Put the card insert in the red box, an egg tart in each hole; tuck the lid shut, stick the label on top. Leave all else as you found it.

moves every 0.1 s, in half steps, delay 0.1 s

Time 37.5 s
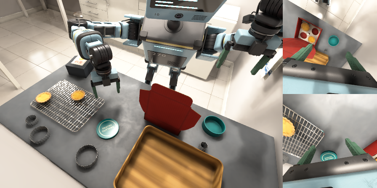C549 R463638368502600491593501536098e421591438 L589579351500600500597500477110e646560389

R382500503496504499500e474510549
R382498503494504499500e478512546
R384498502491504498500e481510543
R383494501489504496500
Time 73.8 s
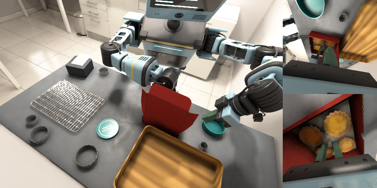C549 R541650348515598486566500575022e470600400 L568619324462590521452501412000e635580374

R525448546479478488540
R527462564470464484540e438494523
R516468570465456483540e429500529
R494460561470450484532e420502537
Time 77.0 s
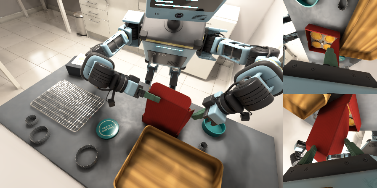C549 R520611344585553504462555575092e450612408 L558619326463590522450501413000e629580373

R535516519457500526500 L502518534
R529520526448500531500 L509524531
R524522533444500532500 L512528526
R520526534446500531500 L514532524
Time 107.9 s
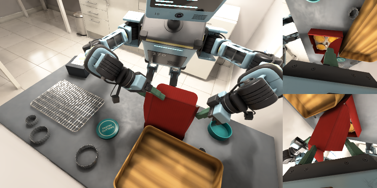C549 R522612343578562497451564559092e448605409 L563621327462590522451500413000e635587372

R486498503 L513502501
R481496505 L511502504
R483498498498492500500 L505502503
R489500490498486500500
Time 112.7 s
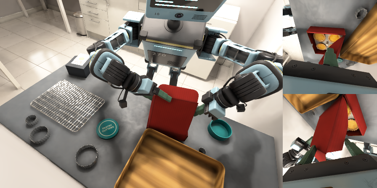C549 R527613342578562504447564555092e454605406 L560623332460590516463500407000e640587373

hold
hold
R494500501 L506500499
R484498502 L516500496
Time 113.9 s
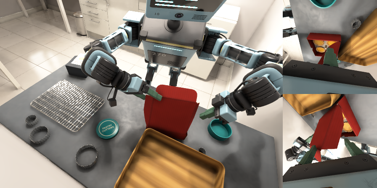C549 R517613343578562503447564555092e449605408 L569625328457589515467500406000e645589375

R421510522492494508500e456498531 L514560474505476513500
R422516528490494511500 L499566480504484509500
R455532545483490516500 L485568487502494508500
R495546565476486522500 L478566493
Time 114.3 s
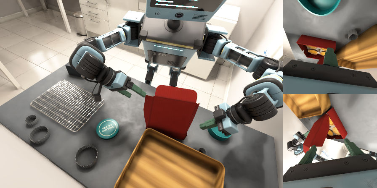C549 R501616348574568501440564547092e440605415 L571638323448584511481501402000e651596376

R524554575475486526500 L476562495501500504500
R540556573475486526500e465510537 L479554497e488518493
R555558551480486521500e490506511 L487534497
R563554524483488516500e510508489 L495514497
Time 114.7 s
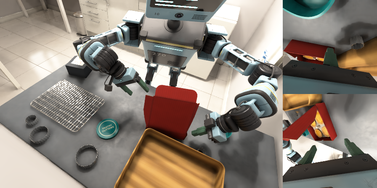C549 R507628364560580494424559528092e430609424 L567650323445583511481501402000e649602374

R569550498489492513500
R570546484492494510500
R565540479494496508500
R553532480493496506500
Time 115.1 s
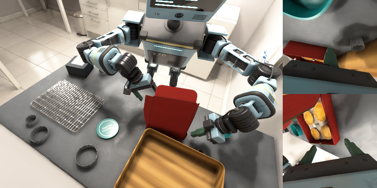C549 R522638363553584491418554519092e436611418 L566651322445583511481501402000e648602374

R534520488
R513508495
hold
hold
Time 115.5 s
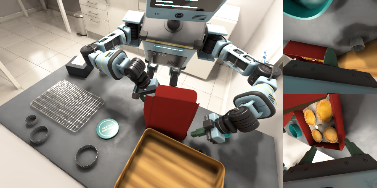C549 R528642361552585490417553516092e441613414 L566651322445583511481501402000e648602374

R500500500
hold
L498500500
R504502501500498500500 L487500507500496500500
R509506504500494500500 L476502512500494500500
R513506503 L476502510
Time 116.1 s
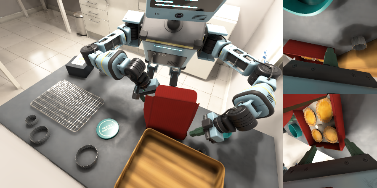C549 R528642361552585490417553515092e441613414 L564651323445583510483501401000e648602374

R515502503500500500500 L479502507
R515500505500508500500e501490498 L484500500500506500500
R514500509500512500500 L486500495500514500500
R512500509500516500500 L488500494500518500500
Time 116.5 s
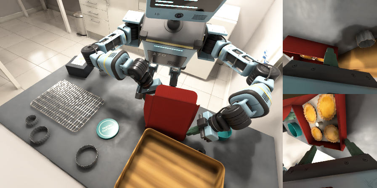C549 R531643362552585489417553517092e443612413 L560651324446583511481501402000e646602373

R515500511500520500500 L488500494500518500500
R515500511500520500500 L488500493500520502500
R515500511500520500500 L486500493500520502500
R514500509500520498500 L486502495500520500500
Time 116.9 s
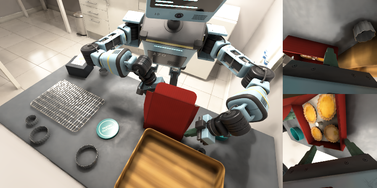C549 R534643365550585482420553529092e442611413 L558651322447583519467500406000e639603371

R516500509500520498500 L486500495500518500500
R514500509500518500500 L486500495500518500500
R514500507500516500500 L486500495500516500500
R510500506500510500500 L491500498500510500500
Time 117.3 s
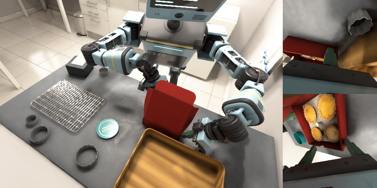C549 R537643367547585475425553540092e443610412 L555652321450583526454500411000e631604368

R505500503500504500500 L496500499500506500500
R502500501500502500500
hold
hold
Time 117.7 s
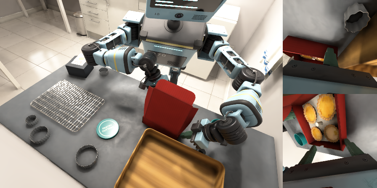C549 R538643367546585473427553543092e444610412 L554651321452583529450501413000e627605368

R480492513 L515496492
R459484526 L527488485
R445468537501500496500e445486546 L532472486497500497500
R443454544504502491500 L530458497494502493500
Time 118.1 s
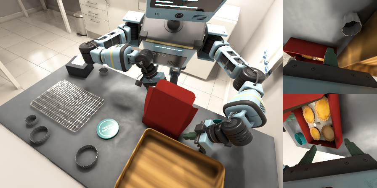C549 R533641371546585473427553543092e440609415 L558650319452583528450501413000e628604368

R439440547505502486500 L530448503494502491500
R434436542509502484500 L528444508494504491500
R429438512510504479500 L527442510494504491500
R427442478511504475500 L523442511496504491500
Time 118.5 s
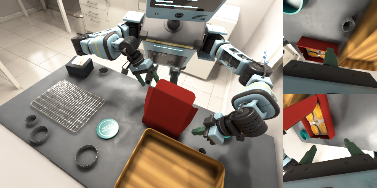C549 R519628380554580476434559547092e427606427 L564638320458587525448500414000e632598369

R429448453510504473500 L515446513496502491500
R434450437510504473500e493504512 L505448513
R459458429511504477500e509498486 L494454518
R491464424510504481500 L486460518500500498500
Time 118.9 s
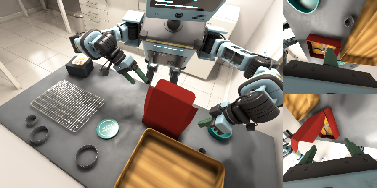C549 R504616369568570480448566554092e422608434 L567627323462590523447500415000e634590371

R529478430506502488500 L489476513
R552490441501502494500 L495490505
R560498457500502498500
R550500470
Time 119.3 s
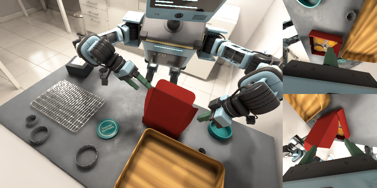C549 R511612355573565481454568557092e430607424 L565622325463590523447500415000e634588371

R531500483
R513500493
hold
hold
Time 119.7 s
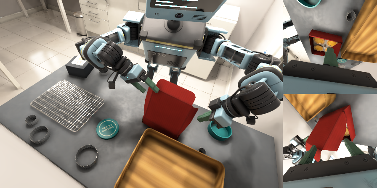C549 R517612352573565481454568557092e435607419 L565622325463590523447500415000e633588371

R507498494e503490497 L492498502
R516498488499500502500 L485498506500502500500
R518500488500500500500 L481498508
R516504490503500497500 L486500509
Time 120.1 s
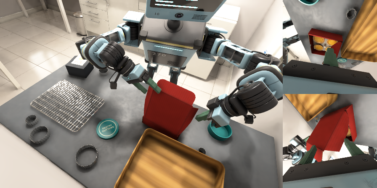C549 R519612350573566481453568557092e436605418 L563622326463590523447500415000e633587371

R513504493509500494500 L488500511
R514504497514500491500 L491502512
R512504497512500491500 L493502512
R509504496509500494500 L492500508
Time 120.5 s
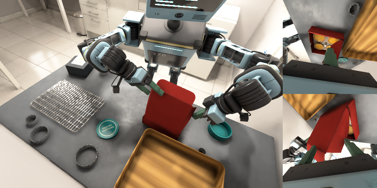C549 R522613349576563486457566562092e439607415 L560622328463590523447500415000e632587371

R505502497505502497500 L493500506
R504500499
hold
L500500500
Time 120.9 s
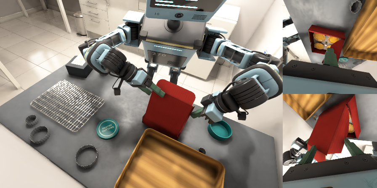C549 R523613349577562487459564564092e440608414 L559622329463590523447500415000e633587371

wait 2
R505502497503500497500 L497500503
R513502493507500494500 L494502508
R515502492503502497500 L492502508
R515502494498504500500 L495502505
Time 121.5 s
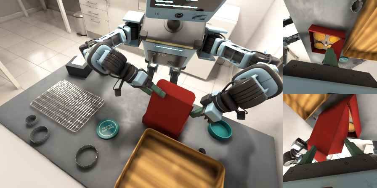C549 R524613348578561489460564566092e442608413 L558622330463590523447500415000e633587371

R514502499491504506500 L497504505
R515504503486502509500 L501506506
R514506509480502513500 L504510509
R514508515477502516500e483484514 L507512511
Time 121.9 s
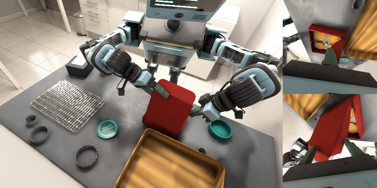C549 R527614348576563484459566563092e442607413 L558623331463590523447500415000e633588371

R512510518477502516500 L507514513
R512510516480500513500 L507512513
R509508510488500509500 L506510509
R503506505493500506500 L503506503
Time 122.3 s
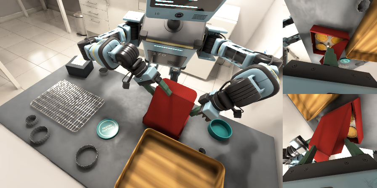C549 R530616351568568473452570553092e439604415 L559626334463590523447500415000e637589372

hold
R500502500
hold
hold
R508510508487498507500 L504510507500498500500
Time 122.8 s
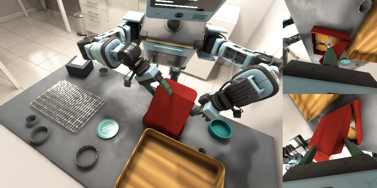C549 R530617352567568470450571550092e439604415 L560627334463590523447500415000e638589372

R515520519477498516500 L507520513
R516526523472500521500 L511526514499498502500e528508508
R515524519472500519500 L509524512497498503500e531504511
R512524516472500519500 L507522511495498503500
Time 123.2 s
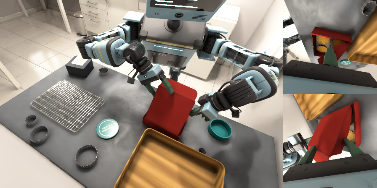C549 R532620355561570461443572540092e438603417 L561630336463590523448500415000e641590373

R511522514473500518500 L504522507493500504500
R509516510482498512500 L503516505
R505508505491498506500 L500506502499500502500
L498502500
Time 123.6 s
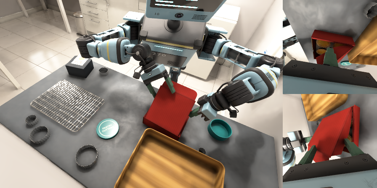C549 R535625358552568449434571527092e437602417 L562635338460590519448495415000e646592374

hold
L500500500
hold
R500502502498500500500 L500502500498500500500
R503514505484500512500 L502510501497500503500
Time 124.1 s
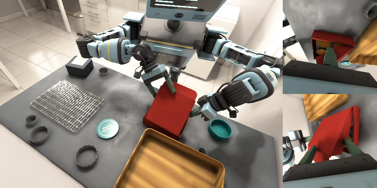C549 R535625358552568448434570526092e437602417 L562635338460590518448494415000e646592375

R509524510468498522500 L502520501495500503500
R511530512457496528500 L502526501491500506500
R509532512455496529500e508506492 L502526500491500506500
R507528511462496523500e512512491 L502520500493500504500
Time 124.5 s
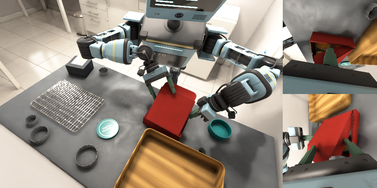C549 R536629360544562435424565511092e438603416 L563638338458589515449489415000e649594376

R503518512473498518500 L503514497495500503500
R493508512486498509500 L511506493
R484494512 L518494490
R480478511 L518476490
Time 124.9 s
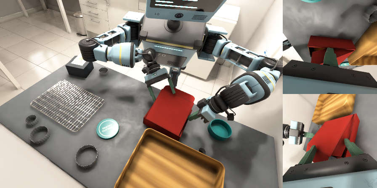C549 R536633363538553424417555497092e439605415 L564642338455589511449485415000e652596377

R482462510500500500500 L516462490
R487466507 L513468493
R495480503 L507480496
R498492500
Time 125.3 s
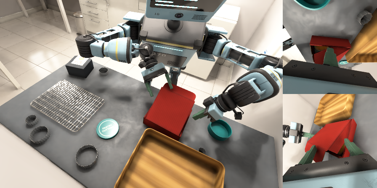C549 R532627365538553424417555496092e436602418 L567636336455589511449485415000e653594377

hold
hold
L500500500
R497500503
R475498516
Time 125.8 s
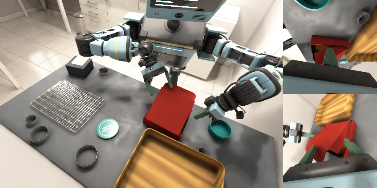C549 R532626365538553424416555497092e436601418 L568634335455589511449485415000e653594377

R451498530502500500460 L500496502500502498540
R438502535510500498460 L504470516502506489540
R440508532519500495460 L503444532504508483540
R459514518535502490460 L489428548506510480540
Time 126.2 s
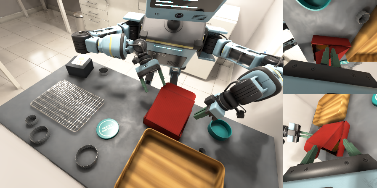C549 R524626370538555425417555498076e428601427 L568632337458590512447487416015e652592377

R482520504548504487460e493482512 L468432559507510478540
R493524496556504485460e507482494 L450452569511500475540e441444493
R495524495556504487467 L442480577512490473540
R497524497555506487500 L445502570511486477532
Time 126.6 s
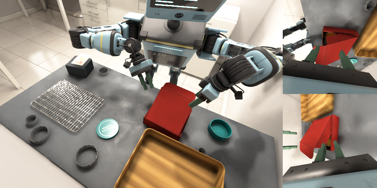C549 R518630372542572445422559519018e424598431 L562619349474595519442501419072e643581376

R503526495551506490500 L451520555508488482500
R514528489534504494500 L457532537
R524528486516502498500 L462536521501498498500
R527530485 L478524511
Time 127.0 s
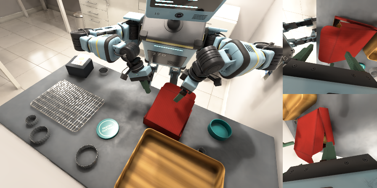C549 R518636370546584471427554542000e429599426 L551622361486596523450513415104e632577374

R527526483 L491510504
R518516490
R507506494
R501502498
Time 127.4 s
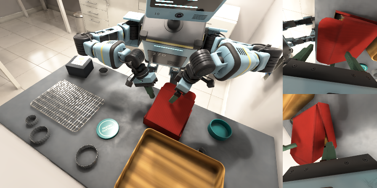C549 R524641368545585473427553543000e433602421 L548625362486596523450513415104e630579373

hold
hold
hold
R510512498500498500500e505500495 L493504496503500497500
R519524495e513504487 L488508493505500497500
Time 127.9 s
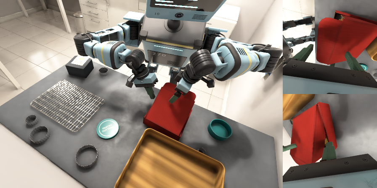C549 R524641367545585473427553543000e433602421 L548625362485596523450513415104e630579373

R517526494 L490508494
R509518496
R504508499
R502508500
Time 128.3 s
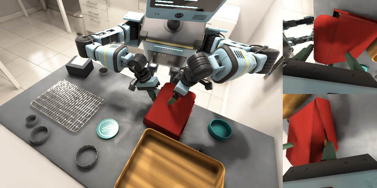C549 R527645366546585473427553543000e435603419 L546626361487596526450516415104e627579372

hold
hold
hold
hold
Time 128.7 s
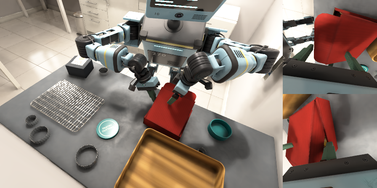C549 R527645366546585473427553543000e435603419 L546626361487596526450516415104e627579372

L494504491505500497500
L490508484509500494500
L492516485498500500500
L496522491484500510500
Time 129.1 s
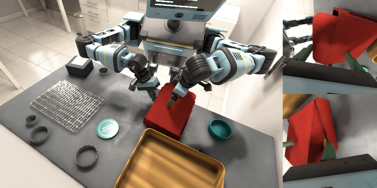C549 R527645366546585473427553543000e435603419 L545627360489595529450520415105e624580372

L496532491473498517500
L493536487468498520500
L492536483468500520500
L490532482471500517500
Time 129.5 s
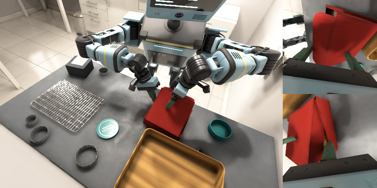C549 R527645366546585473427553543000e435603419 L544632358479597512450500413105e631581372

L489528480476500514500
L489522480484500510500e509500502
L492514485491500506500e504500501
L494508491497500503497
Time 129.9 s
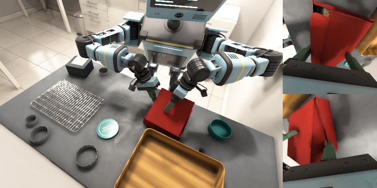C549 R527645366546585473427553543000e435603419 L542638354469595495451479416105e635583373

L497504497498500500500
hold
hold
hold
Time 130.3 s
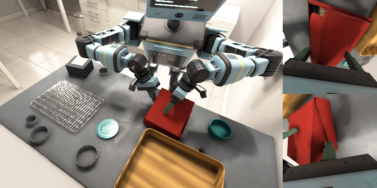C549 R527645366546585473427553543000e435603419 L541639353468594493451477416102e635583373

hold
L506500507489500507490
L509498514478500513490
L510498516482500512490
L508500515493500506482
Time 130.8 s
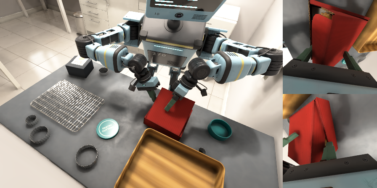C549 R527645366546585473427553542000e435603419 L543639355462591483453465419092e639583374

L507508511509500494500
R497506497 L508524515527502483503
R495500497 L507526513540500476500
R494492499 L508524515545500473507
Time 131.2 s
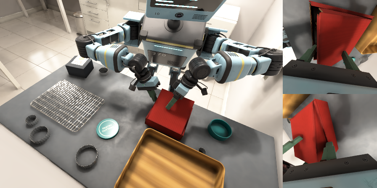C549 R527645367546585473427553542000e435603419 L544640357466594490452474416082e640583374

R489478505500500500500 L508520515534502480500
R484466510 L505514511520502489500
R480462513 L504512509511500493500
R480466513 L503512505505500497504
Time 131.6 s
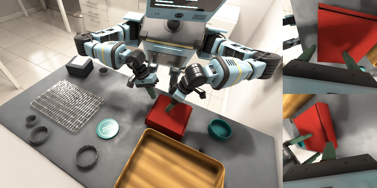C549 R524640368546585473427553542000e434602420 L545644360478597510450498414089e633585372

R484470510 L503510503503500497500
R487474507 L500510502
R491484506 L500510502
R495492503
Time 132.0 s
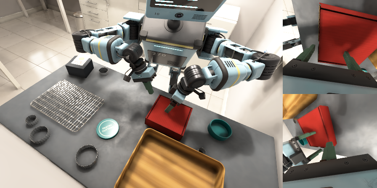C549 R521634370546585473427553542000e431599423 L545645360479597511450499413094e633586371

hold
hold
hold
L502488501
L502466501e497480505
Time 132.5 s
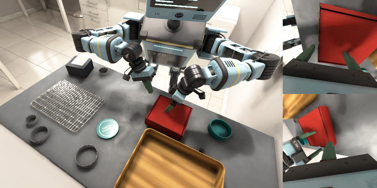C549 R521634370546585473427553542000e430599424 L546645360479597511450499413094e633586371

L500454500e497474507
L498458500502500500500e497476507
L498472500e497488503
L500484500
